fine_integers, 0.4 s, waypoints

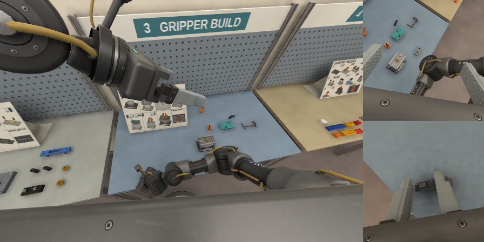R 281 209 890, 28 56 -78, 89 -45 0, 31. L 335 -17 1449, 32 -74 -59, -88 -47 12, 110. Base. Camera 124 -4 1611, 59 -4 -80, -6 -100 0
28107,20931,88975,-22792,-13962,-7981,3051,33509,-1658,144910,20869,-11703,9677,11000,0,0,0

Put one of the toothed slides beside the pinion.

27886,20954,88897,-22786,-13963,-7980,3051,33463,-1711,144919,20869,-11711,9677,11000,-46,-3,-2
